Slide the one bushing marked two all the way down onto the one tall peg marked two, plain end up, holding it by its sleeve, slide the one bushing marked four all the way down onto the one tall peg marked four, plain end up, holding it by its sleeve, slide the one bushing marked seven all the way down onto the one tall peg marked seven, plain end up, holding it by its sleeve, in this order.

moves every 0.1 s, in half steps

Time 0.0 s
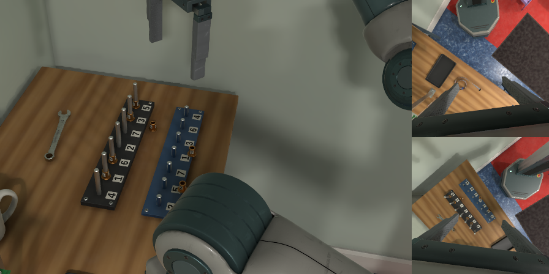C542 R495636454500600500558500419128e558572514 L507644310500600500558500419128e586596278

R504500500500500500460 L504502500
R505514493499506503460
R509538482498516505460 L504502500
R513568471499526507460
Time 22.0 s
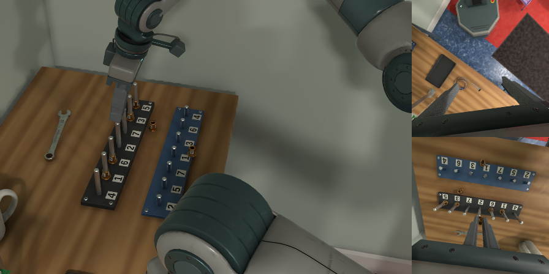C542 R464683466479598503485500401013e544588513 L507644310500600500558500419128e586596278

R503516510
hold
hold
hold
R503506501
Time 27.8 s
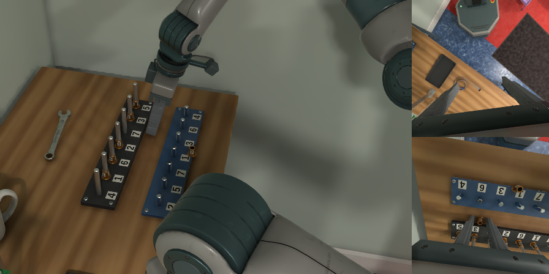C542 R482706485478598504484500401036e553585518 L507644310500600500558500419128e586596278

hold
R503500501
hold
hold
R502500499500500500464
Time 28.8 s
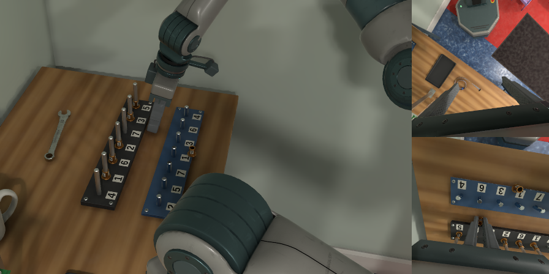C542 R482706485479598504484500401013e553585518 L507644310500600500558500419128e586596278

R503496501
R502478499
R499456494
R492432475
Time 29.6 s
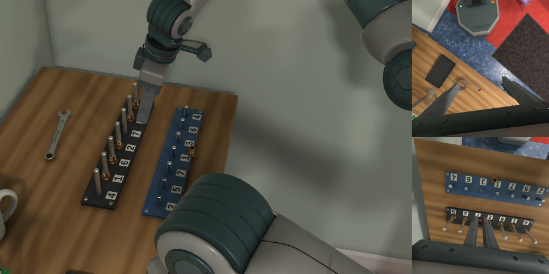C542 R476689472479598504484501401013e553581516 L507644310500600500558500419128e586596278

R458448394
R461458399
R463466409e428566476
R466474414e426564468
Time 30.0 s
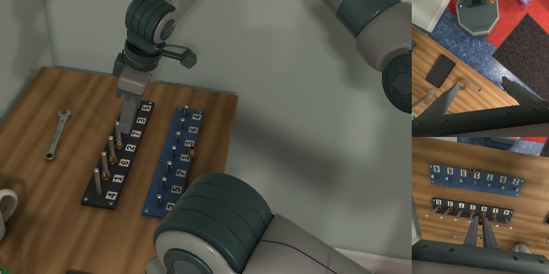C542 R469681455479598504484501401013e542590513 L507644310500600500558500419128e586596278

R468480422e432534458
R471484423e437486437
R470488421e440452420
R467496411496500502500e437444404
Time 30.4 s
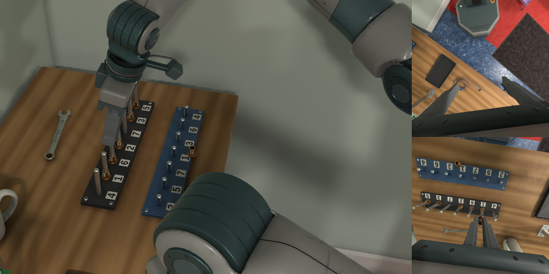C542 R463679442479598505484501401013e532589504 L507644310500600500558500419128e586596278

R470510412
R478524433
R487530460
R496526482
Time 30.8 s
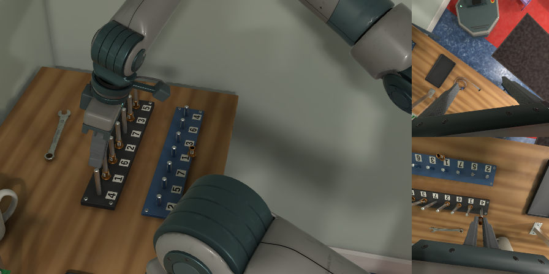C542 R459683431479598504483500401013e524583491 L507644310500600500558500419128e586596278

R502516495
hold
hold
hold
R503506501
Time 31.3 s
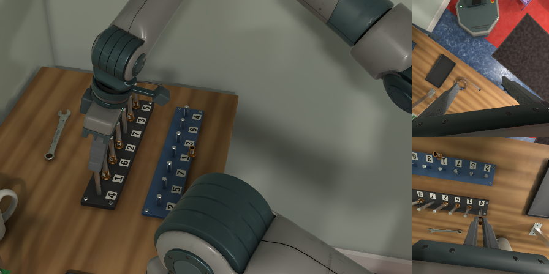C542 R459684431478598503484499401013e523583491 L507644310500600500558500419128e586596278

R503512501
R503514501
R502514499
R504516498
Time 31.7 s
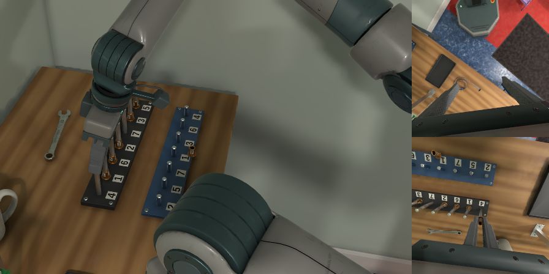C542 R459686431479598503484500401013e523584490 L507644310500600500558500419128e586596278

R504518500
hold
R504508500
hold
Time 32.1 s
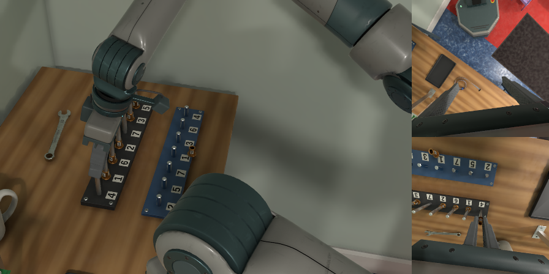C542 R459689431478598503484500401013e522585490 L507644310500600500558500419128e586596278

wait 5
R506498499
hold
hold
R506514499
R506530499
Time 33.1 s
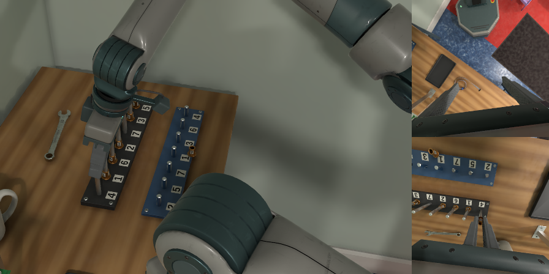C542 R459689431478598503484500401013e522585490 L507644310500600500558500419128e586596278

R506548499
R506556499
R504556500
R504552500
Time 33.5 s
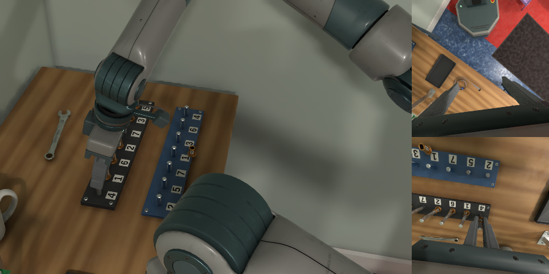C542 R459698431478598504484500401013e519588488 L507644310500600500558500419128e586596278

R504542498
R504530500
R504518500
hold
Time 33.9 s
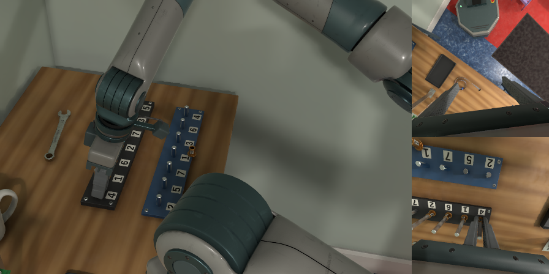C542 R459703431478598503484500401013e517590486 L507644310500600500558500419128e586596278

hold
hold
R504504500500500500523
hold
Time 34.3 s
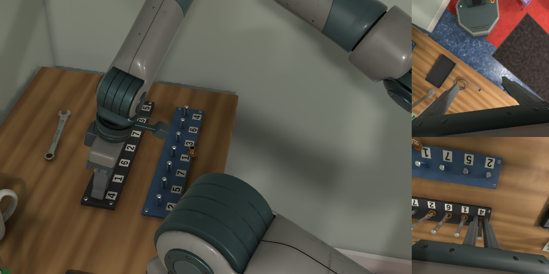C542 R459704431478598503484500401031e517590486 L507644310500600500558500419128e586596278

hold
hold
R504498500
hold
R504494500
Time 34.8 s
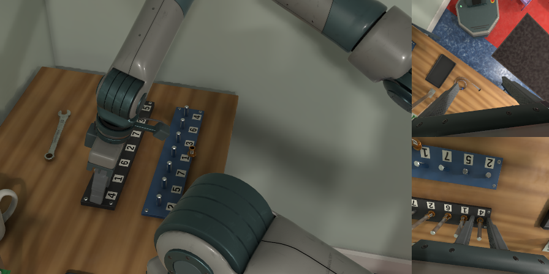C542 R459704431478598503484500401036e517590486 L507644310500600500558500419128e586596278

R503474501
R504446500
R504412500
R511394504
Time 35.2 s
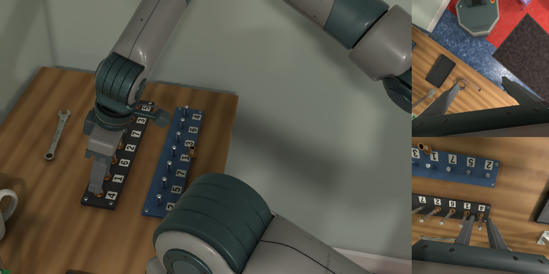C542 R459694431478597503484499401036e520588488 L507644310500600500558500419128e586596278

R539408525
R572440549502500499500e551528580
R588476561e556556595
R585496558e552554581
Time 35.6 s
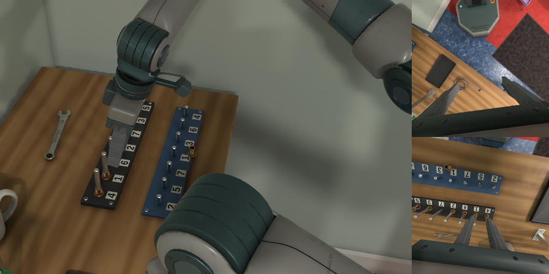C542 R469684438478597503484499401036e530590502 L508644310500600500558500419128e586596278

R580508552e549512554
R583514555e552458528
R593516561e561430519
R602520570e568432520
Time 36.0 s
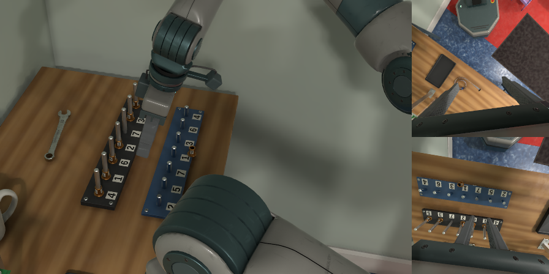C542 R483686448478597503484500401036e540585510 L507644310500600500558500419128e586596278

R609524575e572444522
R606530574e568452520
R601534568
R580538552
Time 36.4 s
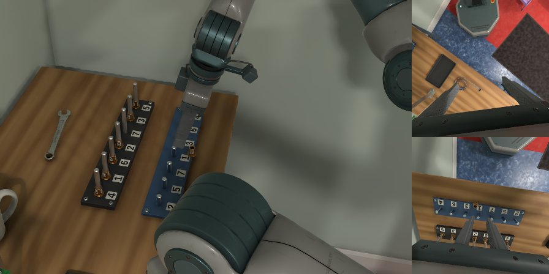C542 R500691460478597503484499401036e555574513 L507644310500600500558500419128e586596278

R553538534
R527530518
hold
hold
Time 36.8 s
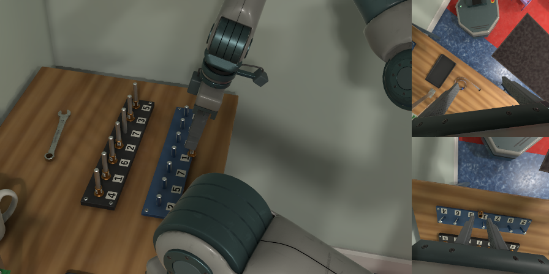C542 R505696464478598503484500401036e557574515 L507644310500600500558500419128e586596278

R504502498
hold
hold
R503512501
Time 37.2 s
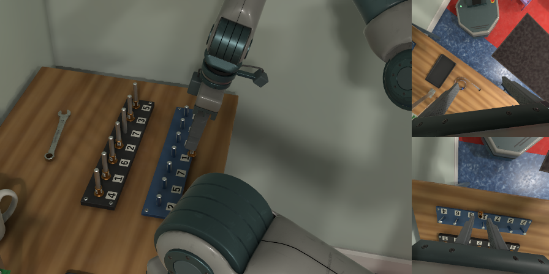C542 R505696463478598504484500401036e557574515 L507644310500600500558500419128e586596278

R504530500
R504544500
R504546498
R504536498
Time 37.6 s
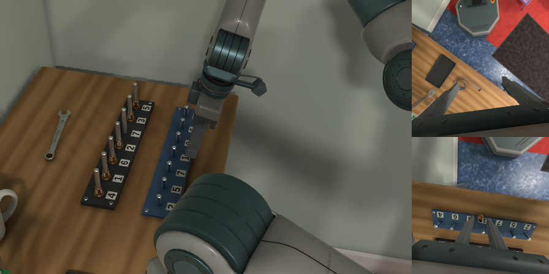C542 R505702463479598503484500401036e554579516 L507644310500600500558500419128e586596278

R504522498
R504510500
hold
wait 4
R502502499
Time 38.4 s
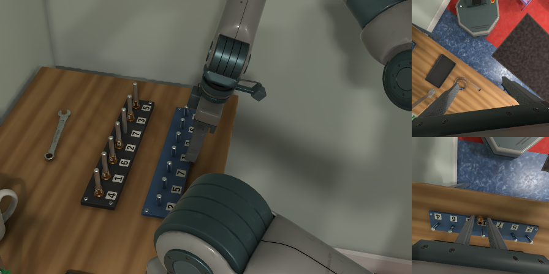C542 R505704463478598504484500401036e552581516 L507644310500600500558500419128e586596278

hold
hold
hold
R503500501502500499464
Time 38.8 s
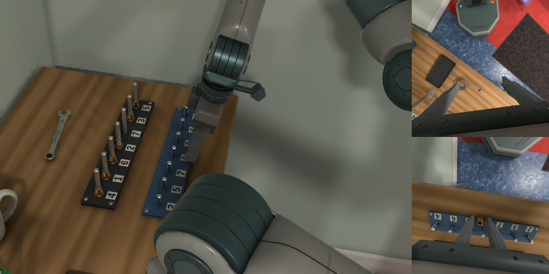C542 R505705463478598504484500401036e552582516 L507644310500600500558500419128e586596278

hold
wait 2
R504500498
hold
hold
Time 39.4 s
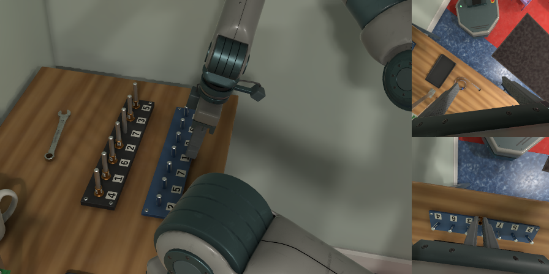C542 R505704463479598504484501401013e552582516 L507644310500600500558500419128e586596278

R503486501
R503464501
R487436506
R467414514
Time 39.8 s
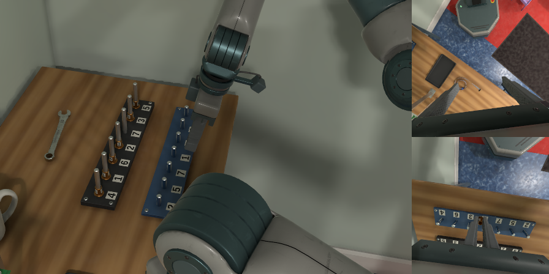C542 R504698464479598504484501401013e554577515 L507644310500600500558500419128e586596278

R436412525
R411420533
R394440539
R385454544
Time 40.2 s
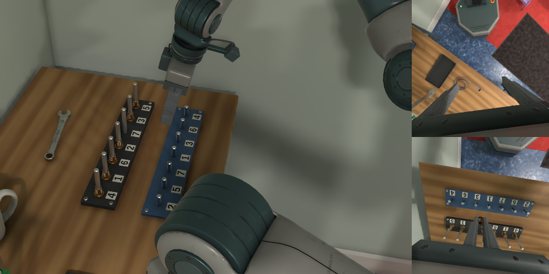C542 R488684470480598504484501401013e558570513 L507644310500600500558500419128e586596278

R385470546
R388480545
R409496537
R435510526
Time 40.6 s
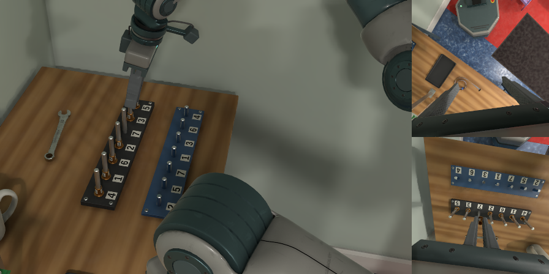C542 R470682477480598504484500401013e552577514 L507644310500600500558500419128e586596278

R465516515
R486514507
R499508503
R503504501
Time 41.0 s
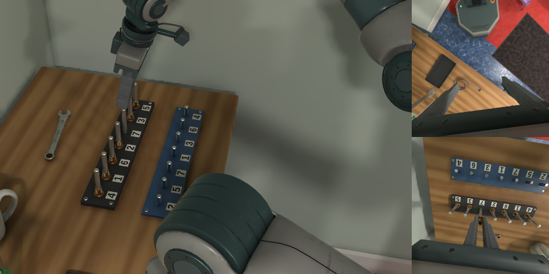C542 R466684478479598504484501401013e549580514 L507644310500600500558500419128e586596278

hold
hold
R502506499
R504510500
R504514500
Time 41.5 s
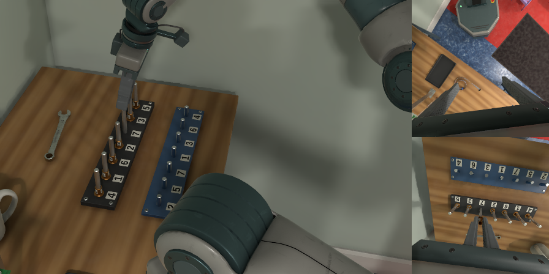C542 R466685478479598504484501401013e549581514 L507644310500600500558500419128e586596278

R504514500
R503516501
R503518501
R504516498
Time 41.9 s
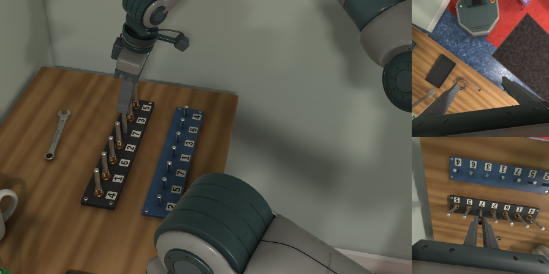C542 R466688478479598504484501401013e548582514 L507644310500600500558500419128e586596278

hold
hold
hold
hold
R504514498
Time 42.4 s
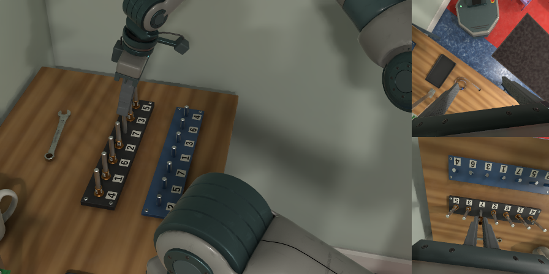C542 R466689478479598504484501401013e548583514 L507644310500600500558500419128e586596278

R504530498
R502546499
R504556498498500501500
R504556498
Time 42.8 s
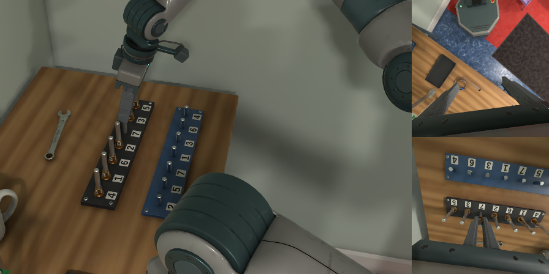C542 R466695478479598504484500401013e546586514 L507644310500600500558500419128e586596278

R504552498
R502540499
R502530499
R504518498
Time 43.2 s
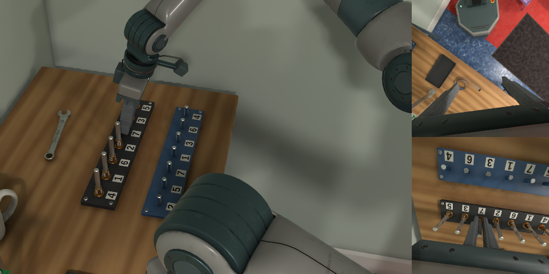C542 R466703478479598504484501401013e543591514 L507644310500600500558500419128e586596278

hold
hold
R504502498500500500523
hold
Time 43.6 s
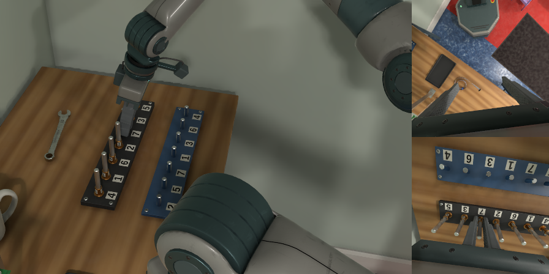C542 R466704478479598504483500401031e543591514 L507644310500600500558500419128e586596278

hold
hold
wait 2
R503496501
R503480501
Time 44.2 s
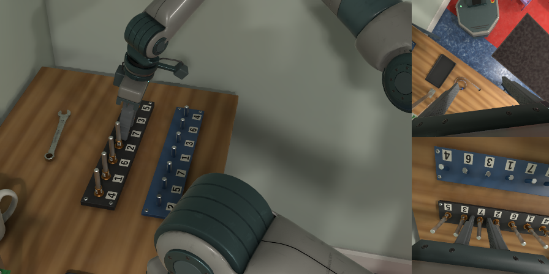C542 R466704478479598504483500401036e543591514 L507644310500600500558500419128e586596278

R503460501
R504432498
R504410500
R510398497
